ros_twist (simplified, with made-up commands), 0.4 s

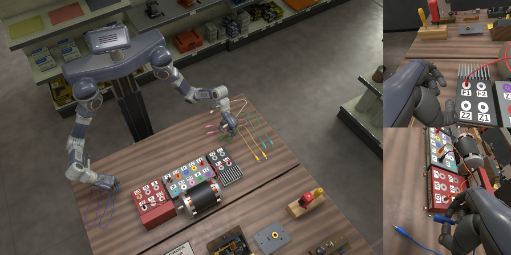R 441 -305 156, 2 0 -100, 49 87 1, 1, tips 17 34 106, 19 57 108, 6 45 63, -10 41 57, -22 41 51. L 499 360 202, 20 -41 -89, -90 -43 -1, 14, tips 17 -26 107, 17 -68 108, 6 -43 74, -10 -40 66, -21 -39 59. Base. Camera 1181 -140 1587, -50 22 -84, 48 88 -5

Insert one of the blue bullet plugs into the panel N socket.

right_twist: {linear: {x: 0.153, y: 0.155, z: 0.126}, angular: {x: -0.38, y: -0.78, z: 0.06}}
right_gripper: {position: 0.000}
right_thumb: {thumb_x: 0.003, thumb_y: 0.009, thumb_z: -0.004}
right_index: {index_x: 0.000, index_y: -0.006, index_z: -0.003}
right_middle: {middle_x: 0.000, middle_y: 0.000, middle_z: 0.000}
right_ring: {ring_x: -0.001, ring_y: 0.003, ring_z: -0.001}
right_little: {little_x: 0.000, little_y: 0.000, little_z: 0.000}
left_twist: {linear: {x: 0.000, y: 0.000, z: 0.000}, angular: {x: 0.00, y: 0.00, z: 0.00}}
left_gripper: {position: 0.015}
left_thumb: {thumb_x: 0.000, thumb_y: 0.000, thumb_z: 0.000}
left_index: {index_x: 0.000, index_y: 0.000, index_z: 0.000}
left_middle: {middle_x: 0.000, middle_y: 0.000, middle_z: 0.000}
left_ring: {ring_x: 0.000, ring_y: 0.000, ring_z: 0.000}
left_little: {little_x: 0.000, little_y: 0.000, little_z: 0.000}
cmd_vel: {linear: {x: 0.000, y: 0.000}, angular: {z: 0.000}}
